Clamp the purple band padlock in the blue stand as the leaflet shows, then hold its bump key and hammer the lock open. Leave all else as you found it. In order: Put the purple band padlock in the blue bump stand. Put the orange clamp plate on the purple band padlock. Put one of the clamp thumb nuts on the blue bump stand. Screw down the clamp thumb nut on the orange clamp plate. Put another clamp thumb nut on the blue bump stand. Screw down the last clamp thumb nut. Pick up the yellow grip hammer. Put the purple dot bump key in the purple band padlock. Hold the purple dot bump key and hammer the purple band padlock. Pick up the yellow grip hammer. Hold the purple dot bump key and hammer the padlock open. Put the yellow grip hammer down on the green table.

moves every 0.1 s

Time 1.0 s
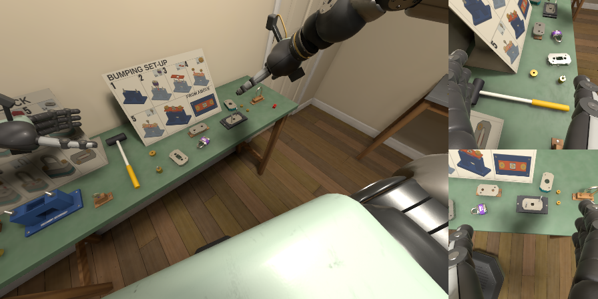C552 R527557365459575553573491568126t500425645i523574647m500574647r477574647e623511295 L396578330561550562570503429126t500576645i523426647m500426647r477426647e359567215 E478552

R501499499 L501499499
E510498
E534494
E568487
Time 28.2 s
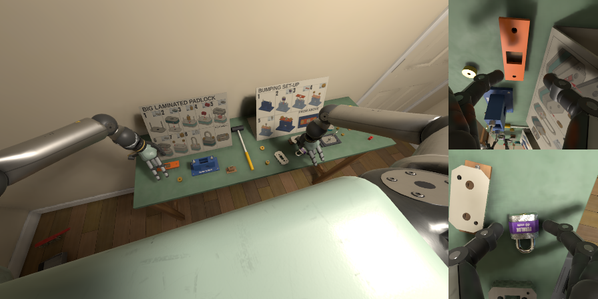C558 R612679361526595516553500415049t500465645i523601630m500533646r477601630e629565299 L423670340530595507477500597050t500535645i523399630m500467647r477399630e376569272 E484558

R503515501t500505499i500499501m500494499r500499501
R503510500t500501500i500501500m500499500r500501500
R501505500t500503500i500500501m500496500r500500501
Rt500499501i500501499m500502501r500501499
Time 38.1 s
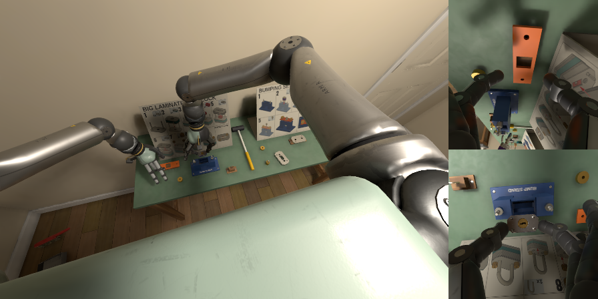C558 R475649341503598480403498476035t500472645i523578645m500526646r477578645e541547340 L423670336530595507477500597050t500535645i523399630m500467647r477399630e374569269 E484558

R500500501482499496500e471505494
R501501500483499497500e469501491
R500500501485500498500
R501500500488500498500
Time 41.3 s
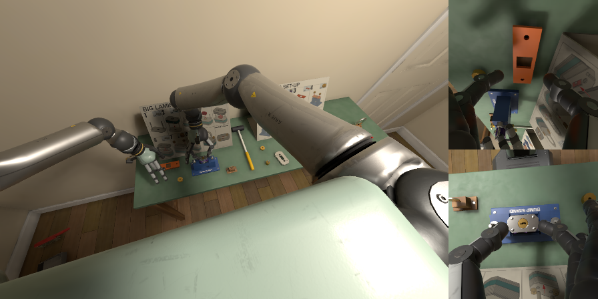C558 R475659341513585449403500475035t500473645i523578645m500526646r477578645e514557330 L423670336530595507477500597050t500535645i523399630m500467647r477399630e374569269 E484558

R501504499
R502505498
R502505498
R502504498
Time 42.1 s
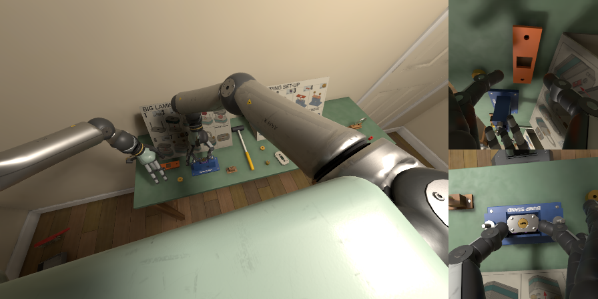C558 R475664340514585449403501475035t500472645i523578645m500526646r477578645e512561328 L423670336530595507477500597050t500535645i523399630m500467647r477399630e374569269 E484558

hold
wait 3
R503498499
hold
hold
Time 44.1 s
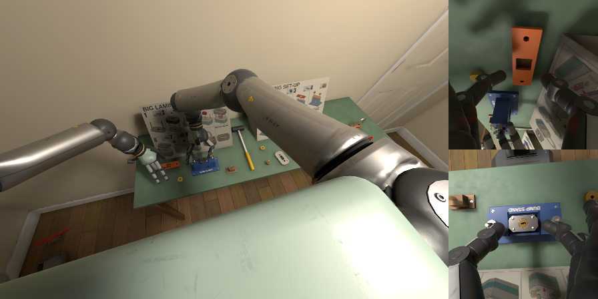C558 R475660341513585450403500475046t500467645i523578645m500531647r477578645e513559329 L424673336530595507477500597043t500532645i523400632m500471647r477401632e375570269 E484558

R512470502500488505500t500499500i500508496r500508496 L506519500
R521471504500477510500i500514492r500513493 L506518500
R533475507500468514500t500501500i500514492r500514492 L506514500
R543483510500462516500i500513491r500513492e533469513 L505510500
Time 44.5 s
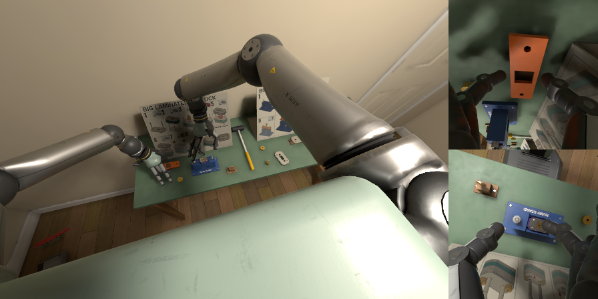C558 R486649344518588456421486441046t500467645i523591638m500531647r477591638e523544334 L426680336530595507476500597043t500532645i523400632m500471647r477401632e378574271 E484558

R551489512501458516500i500512491r500510493e539479512 L504505500
R555494513501457515500r500509493e545487512
R557498513501458515500i500506495r500506495e551491510
R558500513502457515500e557492507
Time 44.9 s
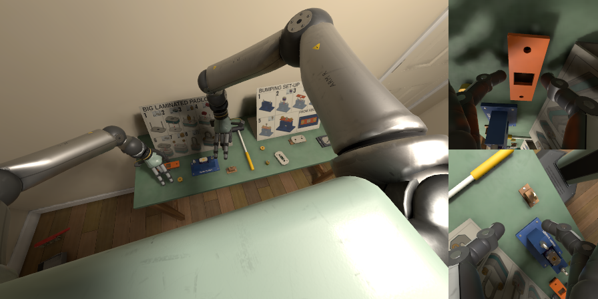C558 R509648351520593470477475406046t500467645i523602630m500531647r477601631e544536340 L426681336530595507476500597043t500532645i523400632m500471647r477401632e378575272 E484558

R561502513503456514500r500502498e562495503
R560501513503457514500e564499498
R559502511503458513500r500501499e572505492
R559503511504459513500e574509485
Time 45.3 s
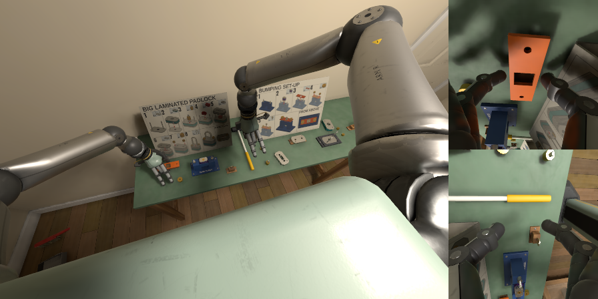C558 R535649357515598486543481412046t500467645i523602629m500531647r477602629e574535339 L426681336530595507476500597043t500532645i523400632m500471647r477401632e378575272 E484558

R554503509504462511500e569511480
R546502507504467510500e559513477
R539502505504472508500e548512477
R531502503504477506500e539512478
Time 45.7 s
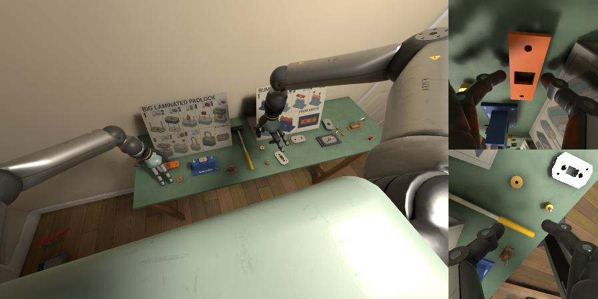C558 R553650360505600496580494441046t500467645i523602629m500531647r477602629e601540329 L426681337530595507476500597043t500532645i523400632m500471647r477401632e377575272 E484558

R524501502504482505500e529511481
R517500501503487503500e520508486
R510499500502493502500
hold
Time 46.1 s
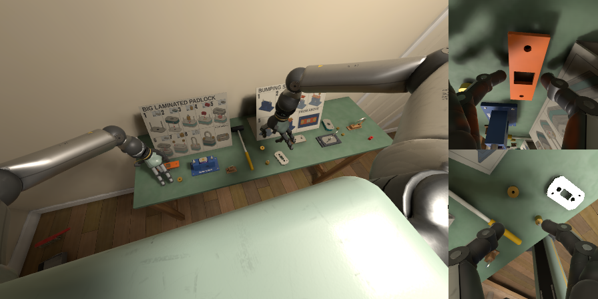C558 R560651361500600500589500455046t500467645i523602629m500531647r477602629e612543322 L426681337530595507476500597043t500532645i523400632m500471647r477401632e377575272 E484558

R500500499500500500500
hold
R499499499
hold
R499498499
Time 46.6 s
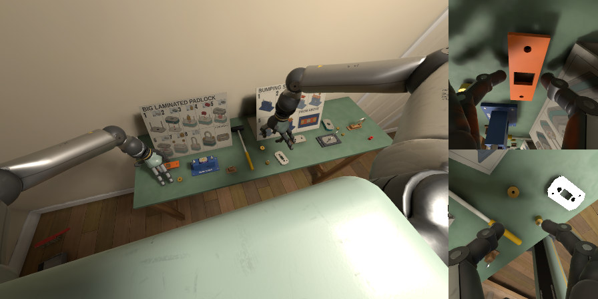C558 R560651361500600500589500455046t500467645i523602629m500531647r477602629e612543322 L426681337530595507476500597043t500532645i523400632m500471647r477401632e378575272 E484558

R498498499 L499499499
R498499499
hold
hold
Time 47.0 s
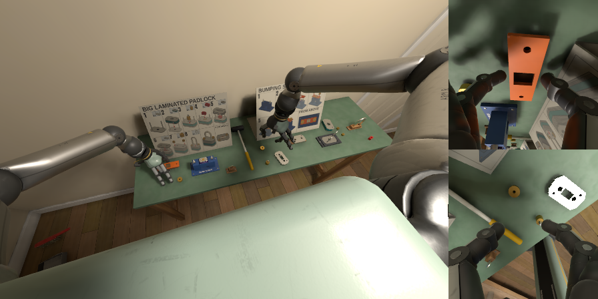C558 R559651361500600500589500455046t500467645i523602629m500531647r477602629e612543322 L426681337530595507476500597043t500532645i523400632m500471647r477401632e377575272 E484558

hold
Rt500498502i500498502m500503501r500499502 L500499498
Rt500486504i500491507m500514503r500491507
Rt500474504i500481513m500527503r500481513
Rt500464500i500478514m500536499r500476515
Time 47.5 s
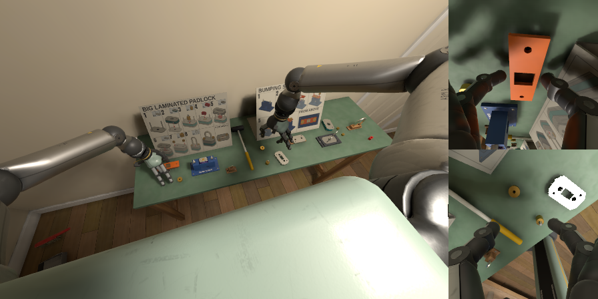C558 R559651361500600500589500455071t500456648i523594636m500545650r477594636e611543322 L425681336530595507476500597043t500532645i523400632m500471647r477401632e377575272 E484558

Rt500469497i500480511m500526498r500480511
Rm500517497
Rm500508498
Rt500495498
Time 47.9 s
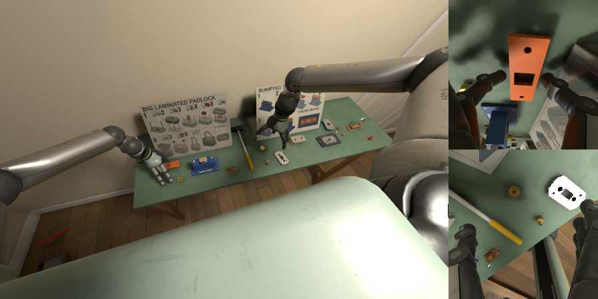C558 R559651361500600500589500455126t500427646i523575647m500573647r477575646e611543322 L425681336530595507476500597043t500532645i523400632m500471647r477401632e377575272 E484558

Rt500498498i500499500m500501499 Lt500499500i500497497m500501500
Rt500502499i500496500m500497500r500496500 Lt500496500m500504500
Rt500506499i500493500m500493500r500492500 Lt500495500m500505500
Rt500509500i500491500m500491500r500490500 Lt500495500m500505500
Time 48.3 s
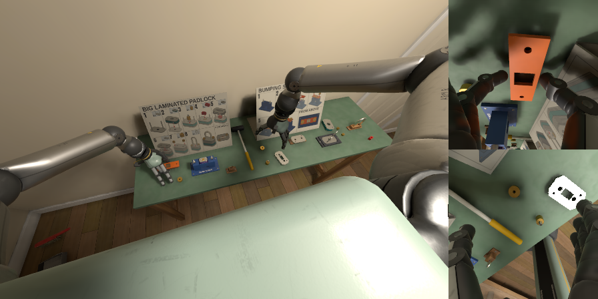C558 R559651361500600500589500455123t500428645i523570647m500570647r477570647e611543322 L426681336530595507476500597037t500529645i523401632m500474647r477401632e377575272 E484558

Rt500510500i500490500m500490500r500490500 Lt500495500m500504500
Rt500509500i500490500m500490500r500490500 Lt500495499i500497497m500507498
Rt500508499i500490499m500490499r500490499 Lt500490497i500500499m500515495r500501500
Rt500506499i500490499m500490499r500489499 Lt500486495i500503502m500521492r500504503
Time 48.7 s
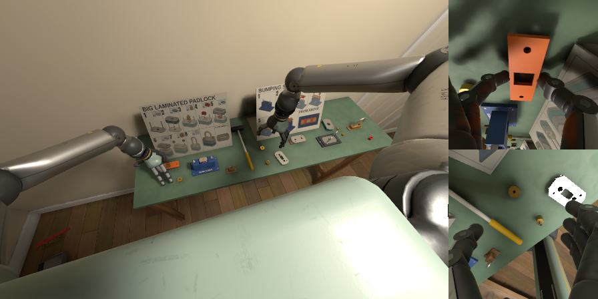C558 R559651361500600500589500455099t500439645i523557647m500557647r477557647e611543322 L426681336530595507476500597031t500526645i523402634m500477646r477402633e377575272 E484558

Rt500506500i500489500m500490500r500489500 Lt500487496i500505504m500519494r500505504
Rt500507500i500489500m500490500r500489500 Lt500487496i500504503r500504503
Rt500508500i500489500m500489500r500489500 Li500503502r500503502
Rt500509500i500489500m500488500r500489500 Lt500488496m500518494
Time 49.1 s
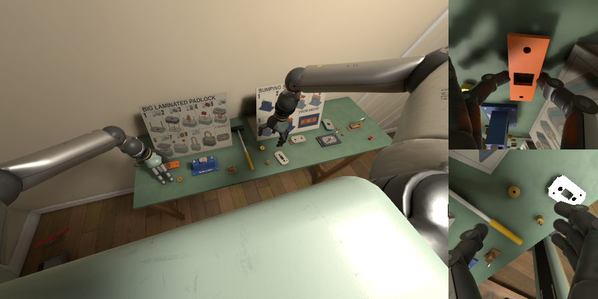C558 R559651361500600500589500455080t500446645i523544647m500544647r477543646e611543322 L426681336530595507476500597030t500525645i523410640m500477646r477410640e377575272 E484558

Rt500510500i500489500m500488500r500488500 Lt500489497m500517495
Rt500510500i500488500m500488500r500488500 Li500499499m500516495r500499499
Rt500510500i500488500m500488500r500489500
Rt500509500i500495500m500495500r500495500 Lt500490497
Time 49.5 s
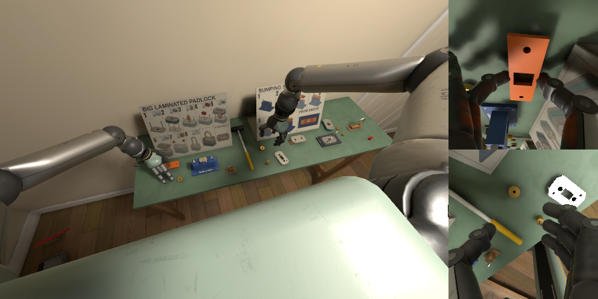C558 R559651361500600500589500455055t500457645i523530647m500530647r477530646e611543322 L426681336530595507476500597030t500525645i523415642m500477646r477415642e377575272 E484558

Rt500510500i500495500m500495500r500496500
Rt500511500
Rt500505500i500499500m500499500r500500501 Lm500515495
Rt500505499i500496500m500496500r500496500
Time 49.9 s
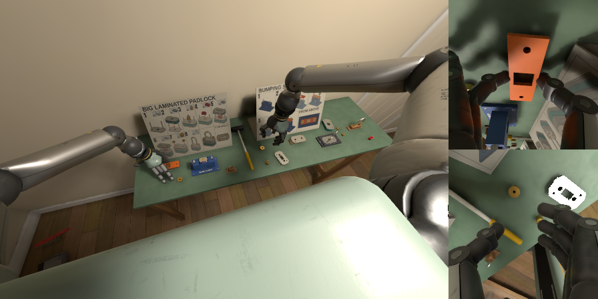C558 R559651361500600500589500455039t500468645i523525647m500525647r477525647e612543322 L426681336530595507476500597030t500525645i523416643m500477646r477416643e377575272 E484558

Rt500502500i500499500m500499500r500499500
Rt500505500
Rt500505499i500499499m500499499r500498499
R499501500t500510498i500496499m500496499r500496499 L500494499
R499505501t500502500i500501500m500501500r500501500 L500486499
R499507501 L500477496
